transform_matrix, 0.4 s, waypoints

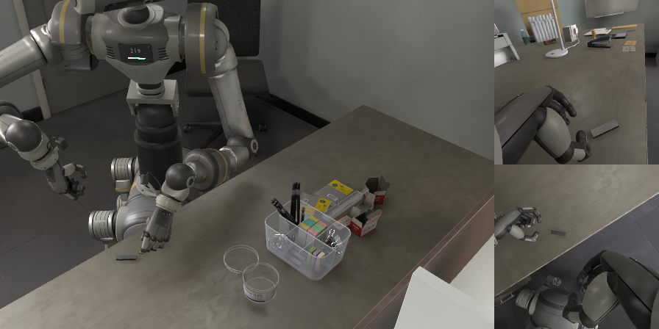R 473 -103 919, -64 55 -54, 60 -9 -80, 10, tips 14 24 90, 14 55 92, 6 37 62, -8 34 55, -18 33 50. L 572 45 796, 3 -50 -86, -100 -4 -1, 14, tips 14 -21 91, 14 -58 92, 5 -36 62, -9 -34 55, -18 -33 50. Camera 1443 305 1696, -81 0 -59, -1 100 2
right matrix: 0.485 0.599 -0.637 0.473 0.832 -0.091 0.548 -0.103 0.270 -0.796 -0.542 0.919; gripper: 0.010; thumb: 0.014 0.024 0.090; index: 0.014 0.055 0.092; middle: 0.006 0.037 0.062; ring: -0.008 0.034 0.055; little: -0.018 0.033 0.050
left matrix: 0.036 -0.999 0.027 0.572 -0.863 -0.045 -0.503 0.045 0.504 -0.005 -0.864 0.796; gripper: 0.014; thumb: 0.014 -0.021 0.091; index: 0.014 -0.058 0.092; middle: 0.005 -0.036 0.062; ring: -0.009 -0.034 0.055; little: -0.018 -0.033 0.050

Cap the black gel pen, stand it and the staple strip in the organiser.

right matrix: 0.486 0.598 -0.637 0.473 0.832 -0.091 0.548 -0.103 0.270 -0.796 -0.542 0.919; thumb: 0.014 0.024 0.091; index: 0.015 0.055 0.091; ring: -0.009 0.034 0.055
left matrix: 0.036 -0.999 0.027 0.571 -0.863 -0.045 -0.503 0.015 0.504 -0.005 -0.864 0.753
